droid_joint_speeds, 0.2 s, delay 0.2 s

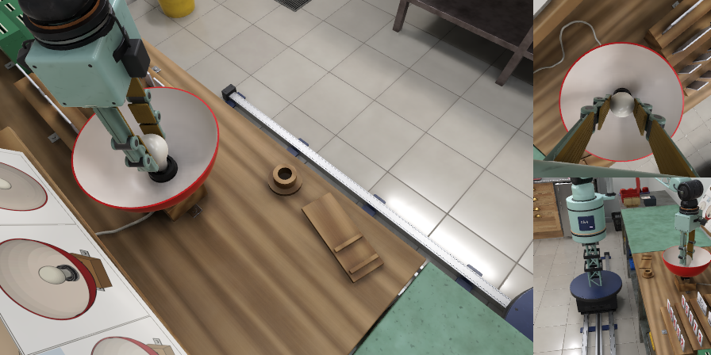R joints -30 71 37 0 71 167, 975 541 173, 0 0 -100, 68 -74 0, 52. Torso joints 224. Camera 558 629 670, 39 -31 -86, -70 -71 -7

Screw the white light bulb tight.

[0.00, 0.01, -0.03, 0.00, 0.02, -0.65, 0.64, 0.000]
